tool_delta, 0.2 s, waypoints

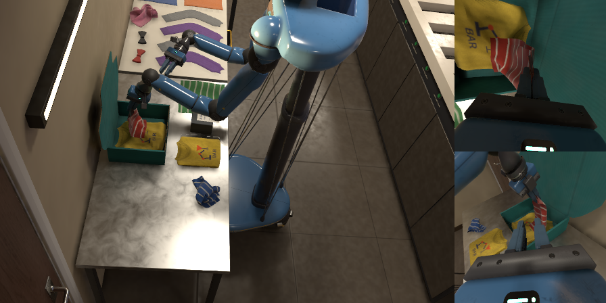R -118 1379 1518, -47 34 -82, -87 0 50, 20. L -254 1457 1337, -42 91 0, -91 -42 -1, 7. Base. Camera 1653, 10 79 61, 99 -13 0

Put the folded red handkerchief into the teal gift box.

R500500500 L500506515497500500497 B500500500
